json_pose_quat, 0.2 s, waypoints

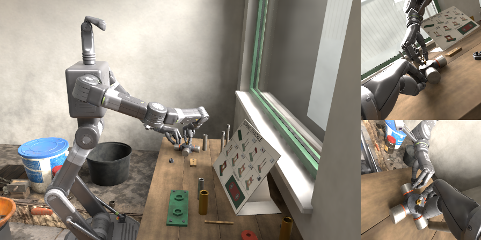R 511 4 63, 0 0 -100, -38 92 0, 7, tips 15 31 125, 15 63 126, 6 44 74, -10 40 66, -21 39 60. L 457 58 23, 43 -36 -83, -80 27 -53, 0, tips 14 -40 123, 23 -49 125, 6 -49 125, -10 -41 60, -21 -40 54. Base. Camera 295 -1535 739, 10 94 -33, 99 -10 3
{"right": {"position": [0.511, 0.004, 0.063], "rotation": [0.001, 0.196, -0.981, 0.001], "gripper": 0.007, "thumb": [0.015, 0.031, 0.125], "index": [0.015, 0.063, 0.126], "middle": [0.006, 0.044, 0.074], "ring": [-0.010, 0.040, 0.066], "little": [-0.021, 0.039, 0.060]}, "left": {"position": [0.457, 0.058, 0.023], "rotation": [0.079, -0.535, 0.793, -0.282], "gripper": 0.000, "thumb": [0.014, -0.040, 0.123], "index": [0.023, -0.049, 0.125], "middle": [0.006, -0.049, 0.125], "ring": [-0.010, -0.041, 0.060], "little": [-0.021, -0.040, 0.054]}, "base": [0.000, 0.000, 0.000]}

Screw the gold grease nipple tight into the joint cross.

{"right": {"position": [0.511, 0.003, 0.063], "rotation": [-0.001, 0.286, -0.958, 0.003], "gripper": 0.002, "thumb": [0.015, 0.036, 0.124], "index": [0.015, 0.063, 0.125]}, "left": {"position": [0.457, 0.058, 0.024], "rotation": [0.078, -0.534, 0.793, -0.281], "thumb": [0.014, -0.043, 0.122], "index": [0.024, -0.048, 0.124], "middle": [0.005, -0.049, 0.125]}}
